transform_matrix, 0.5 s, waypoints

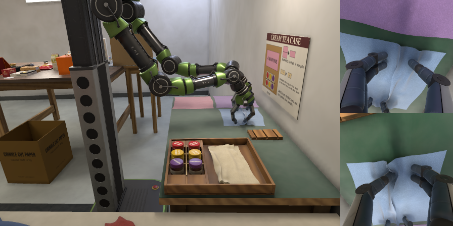R 669 -106 17, 0 -1 -100, -100 9 0, 30, tips 0 -10 144, 12 38 146, -12 37 146. L 698 71 20, -3 -1 -100, 100 4 -3, 42, tips 0 33 145, 12 -26 146, -12 -26 146. Base. Camera 388 -1215 487, -7 93 -35, 100 6 -5
right matrix: -0.093 -0.996 0.002 0.669 -0.996 0.093 -0.006 -0.106 0.006 -0.002 -1.000 0.017; gripper: 0.030; thumb: 0.000 -0.010 0.144; index: 0.012 0.038 0.146; middle: -0.012 0.037 0.146
left matrix: -0.043 0.998 -0.035 0.698 0.999 0.043 -0.008 0.071 -0.007 -0.035 -0.999 0.020; gripper: 0.042; thumb: 0.000 0.033 0.145; index: 0.012 -0.026 0.146; middle: -0.012 -0.026 0.146
base: 0.000 0.000 0.000

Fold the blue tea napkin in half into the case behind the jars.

right matrix: -0.093 -0.996 0.004 0.668 -0.996 0.093 -0.007 -0.106 0.007 -0.004 -1.000 0.012; thumb: 0.000 -0.009 0.146; middle: -0.012 0.038 0.146
left matrix: -0.043 0.998 -0.033 0.698 0.999 0.043 -0.009 0.071 -0.008 -0.034 -0.999 0.016; gripper: 0.018; thumb: 0.000 0.020 0.142; index: 0.012 -0.016 0.144; middle: -0.012 -0.015 0.144
